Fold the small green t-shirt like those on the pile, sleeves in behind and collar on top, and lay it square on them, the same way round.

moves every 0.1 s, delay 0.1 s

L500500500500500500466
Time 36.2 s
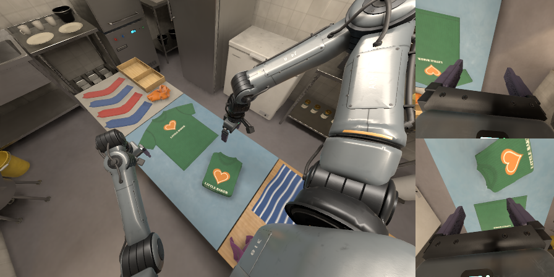C561 R527656342500600500434500425094e582536335 L418663305500600500434500425094e454631225 E451561

L489501493500498501500
L473503482501494502500
L463505475501492503500
L461505474501492504500
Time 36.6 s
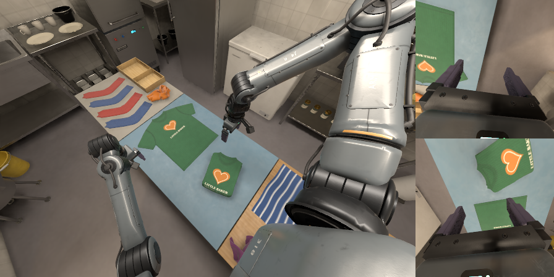C561 R527656342500600500434500425094e582536335 L410664300498600501439499421084e451632223 E451561

L461504475501492503500
L461504475501492503500
L461504475502492504500
L461505474502491504500
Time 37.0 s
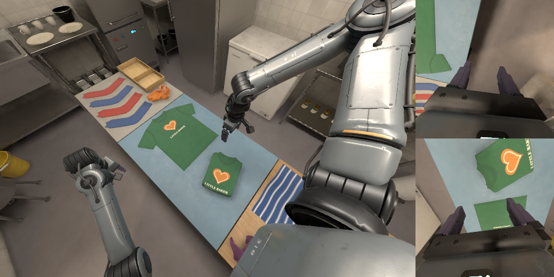C561 R527656342500600500434500425094e582536335 L395665290493600502448498415060e445635215 E451561

L461505474501491503500
L460504475501492503500
L460503475501492504500
L462504475501492504500
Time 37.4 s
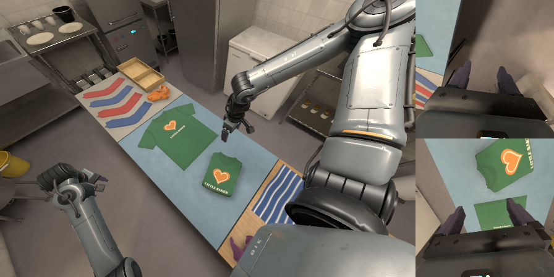C561 R527656342500600500434500425094e582536335 L375667277487599503461498408060e439636209 E451561

L462505474501492504500
L461505474501492504500
L461504474501492503500
L461504475502492503500
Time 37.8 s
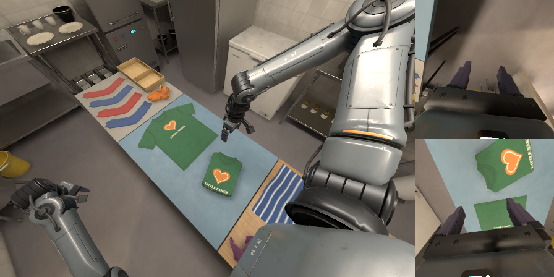C561 R527656342500600500434500425094e582536335 L360669267482598503471497404060e433634204 E451561

L461504475502491504500
L462504474501491504500
L461504474501492504500
L461503475501492504500
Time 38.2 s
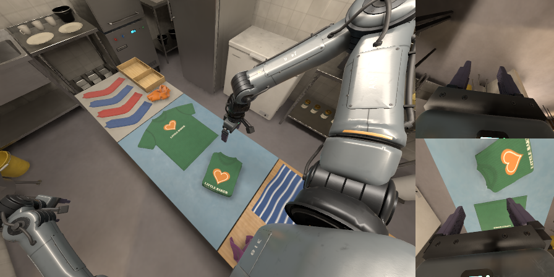C561 R527656342500600500434500425094e582536335 L340671254476597502486499401060e427631201 E451561

L461504474501492504500
L461504474501492504500
L472502481501494503500
L488500492501497501500
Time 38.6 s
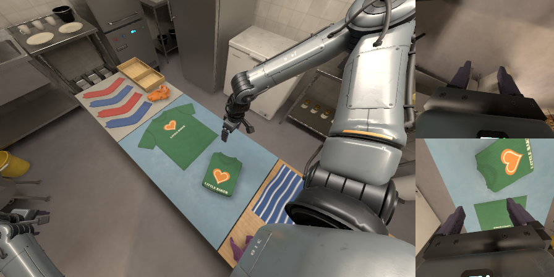C561 R527656342500600500434500425094e582536335 L323673243471596500498500400060e419624199 E451561

hold
L501501501
hold
hold
R502499502
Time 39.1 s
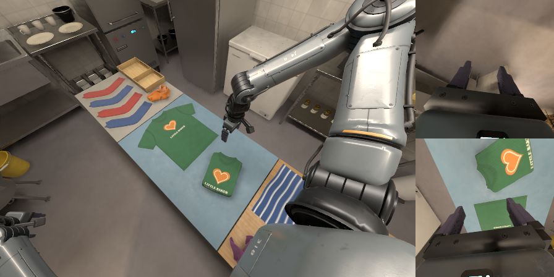C561 R527656342500600500434500425094e582536335 L322673242471596500499500400060e418622199 E451561

R504499505501502501500
R507499507502503501500
R509498509502503501500
R511498511503504502500e522509496
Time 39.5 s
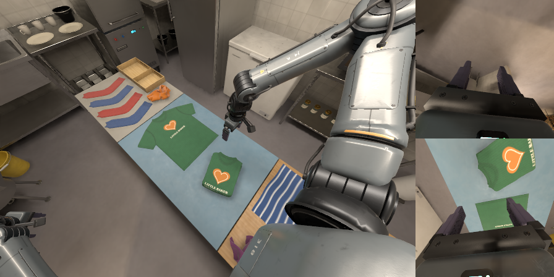C561 R529655344499600501432500426094e585537334 L322673242471596500499500400060e418622199 E451561

R513499511503505503500e527512495
R514501509503505503500e527514495
R513503509503505503500e527518495
R511505507502505503500e527523495
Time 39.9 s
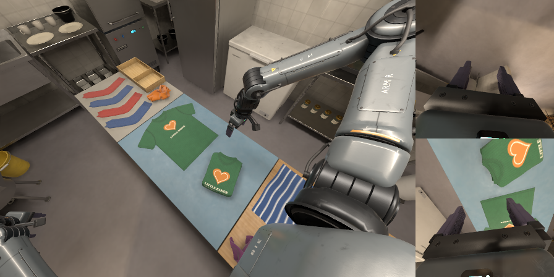C561 R533655348496600505428501431094e596541332 L322673242471596500499500400060e418622199 E451561

R509507503501504503500e525527495
R506510500501503504500e525530494
R501512497501502504500e522534495
R494514493500500504500e515538498
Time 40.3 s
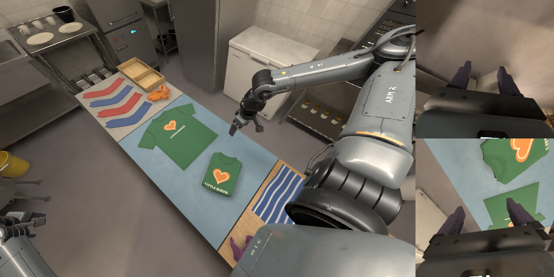C561 R538658350491599508424498436094e608553330 L322673242471596501499500400060e418622199 E451561

R488515490500498504500e511541499
R482515487500496504500e505543501
R476514485500494504500e497543503
R471512483500492504500e490540505
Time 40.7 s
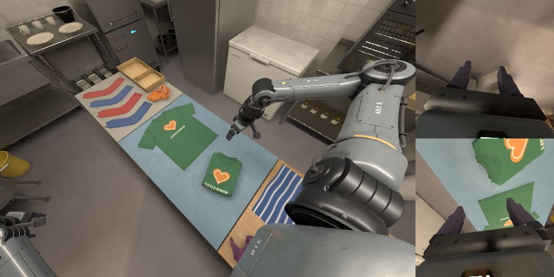C561 R533665346484598508425493434094e612571329 L322673242471596500499500400060e418622199 E451561

R466509482500491504500e485539506
R462506482501490504500e480535508
R462504481502488503500e476531509
R462500482503487503500e473527509
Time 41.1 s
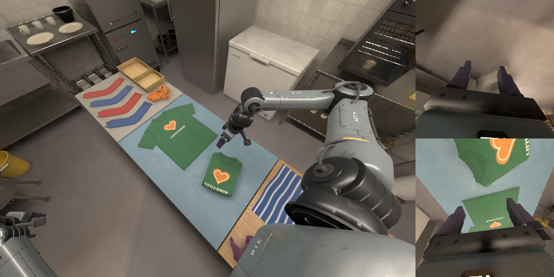C561 R519669338477597505436489424094e606588332 L322673242471596500499500400060e418622199 E451561

R463498483504487503500e471523508
R465496484505487503500e471517508
R467494485505488502500e471514508
R471493487505489502500e472510507
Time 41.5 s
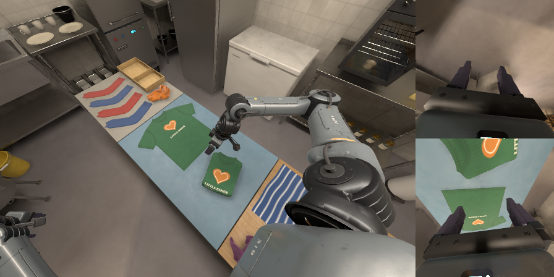C561 R502668330471596506453491412094e594598336 L322673242471596500499500400060e418622199 E451561

R475493489505490501500e476506507
R480494490504491501500e478504505
R483495492503493501500e483502504
R488496494503495501500
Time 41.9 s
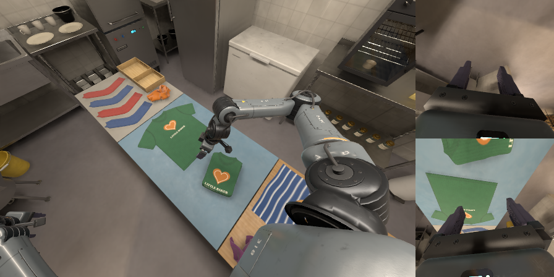C561 R491665325468594508468497405094e582601339 L322673242471596500499500400060e418622199 E451561

R492497497502496501500
R497498499501498500500
R499499500
hold
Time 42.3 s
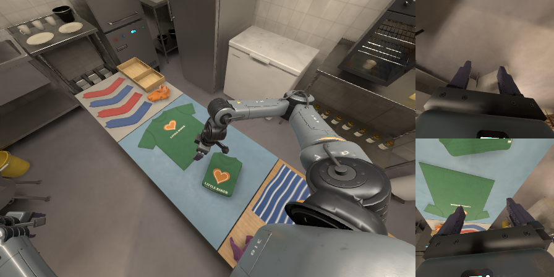C561 R487664323467594509473500404094e578602339 L322673242471596500499500400060e418622199 E451561

hold
hold
R489502483500499499466e477497504
R477503465499497497500e455495508
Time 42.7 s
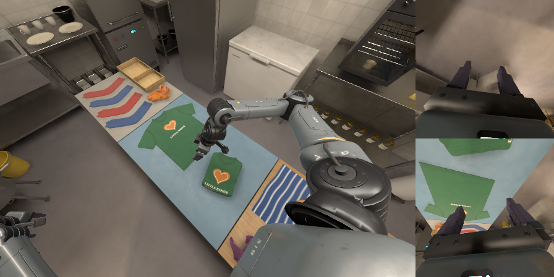C561 R486664322467594509473500404094e578602339 L322673242471596500499500400060e418622199 E451561

R471503460499496497500e444492506
R472503460499497496500e442487505
R474503460500497496500e440483501
R474503460500497496500e440481496
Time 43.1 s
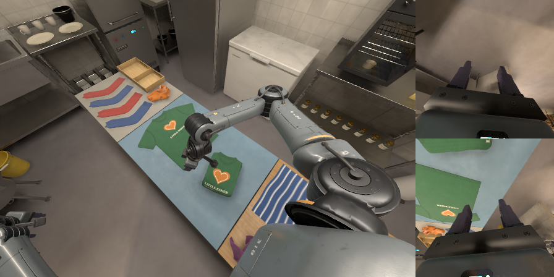C561 R474666305472596507478500402060e556599342 L322673242471596500499500400060e418622199 E451561

R473503460499496497500e442477491
R473503461499496497500e443472487
R474503461499497496500e443471481
R474503460499497496500e445470476
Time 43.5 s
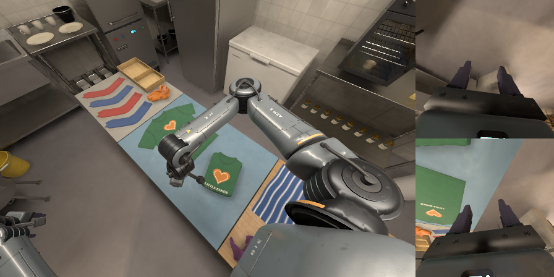C561 R462667287477597505484501401060e529588338 L322673242471596500499500400060e418622199 E451561

R474503460499496497500e449474470
R474503461499496497500e455484467
R473503461499497497500
R473503461499497497500
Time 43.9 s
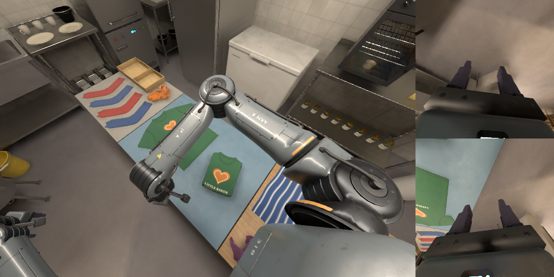C561 R452669271481598503488501401060e506578325 L322673242471596500499500400060e418622199 E451561

R474503460499496496500
R473503460500496497500
R473503460500497497500
R476503463499497497500e477501460
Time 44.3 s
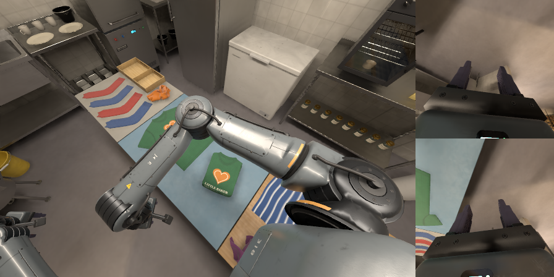C561 R438670252487599501494501400060e491580308 L322673242471596500499500400060e418622199 E451561

R485501477
hold
R500500501500500500500
hold
